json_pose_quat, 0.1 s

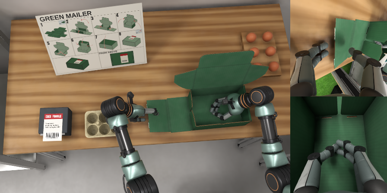R 606 7 22, 1 59 -81, 100 0 2, 0, tips 0 -8 144, 12 2 146, -12 0 142. L 614 294 37, 0 -58 -82, 0 -82 58, 52, tips 0 35 146, 12 -34 147, -12 -34 147. Base. Camera 316 343 1322, 29 -3 -96, -11 -99 0
{"right": {"position": [0.606, 0.007, 0.022], "rotation": [0.212, -0.671, -0.675, -0.223], "gripper": 0.000, "thumb": [0.000, -0.008, 0.144], "index": [0.012, 0.002, 0.146], "middle": [-0.012, 0.000, 0.142]}, "left": {"position": [0.614, 0.294, 0.037], "rotation": [0.302, 0.953, -0.002, -0.001], "gripper": 0.052, "thumb": [0.000, 0.035, 0.146], "index": [0.012, -0.034, 0.147], "middle": [-0.012, -0.034, 0.147]}, "base": [0.000, 0.000, 0.000]}

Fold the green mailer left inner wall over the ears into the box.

{"right": {"position": [0.603, 0.008, 0.012], "rotation": [0.217, -0.673, -0.672, -0.217], "thumb": [0.000, -0.007, 0.144], "middle": [-0.012, 0.004, 0.146]}, "left": {"position": [0.615, 0.284, 0.036], "gripper": 0.054, "thumb": [0.000, 0.037, 0.146], "index": [0.012, -0.036, 0.147], "middle": [-0.012, -0.036, 0.147]}, "base": [0.000, 0.000, -0.001]}
